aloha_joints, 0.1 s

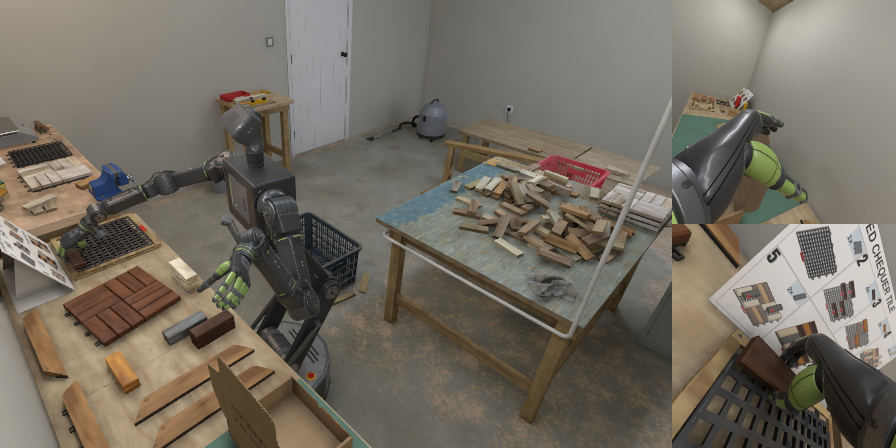R joints 62 44 -66 49 59 -35 -3, 677 -449 52, 15 -24 -96, 98 15 12, 42, tips 15 19 124, 23 75 125, 6 75 125, -10 43 56, -22 42 51. L joints 8 42 33 144 0 -91 89, 391 500 414, 92 20 -34, 8 -94 -34, 96, tips 15 12 123, 21 -106 124, 4 -106 125, -13 -107 122, -28 -104 102. Torso joints 461. Base. Camera 588 1326 1126, -48 -69 -54, -83 56 1
[0.148, 0.732, 0.581, 2.505, 0.009, -1.589, 1.560, 1.00, 0.015, 0.012, 0.123, 0.021, -0.106, 0.124, 0.004, -0.106, 0.125, -0.013, -0.107, 0.122, -0.028, -0.104, 0.102, 1.075, 0.764, -1.150, 0.852, 1.035, -0.603, -0.049, 0.43, 0.015, 0.019, 0.124, 0.023, 0.075, 0.125, 0.006, 0.075, 0.125, -0.010, 0.043, 0.056, -0.022, 0.042, 0.051, 0.461, 0.000, 0.000, 0.000]

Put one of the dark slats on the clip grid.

[0.147, 0.731, 0.580, 2.504, 0.007, -1.588, 1.560, 1.00, 0.015, 0.012, 0.123, 0.021, -0.106, 0.124, 0.004, -0.106, 0.125, -0.013, -0.107, 0.122, -0.028, -0.104, 0.102, 1.071, 0.774, -1.182, 0.856, 1.044, -0.553, -0.027, 0.28, 0.017, 0.041, 0.119, 0.022, 0.064, 0.123, 0.006, 0.064, 0.122, -0.010, 0.042, 0.056, -0.022, 0.042, 0.051, 0.462, 0.000, 0.000, 0.000]
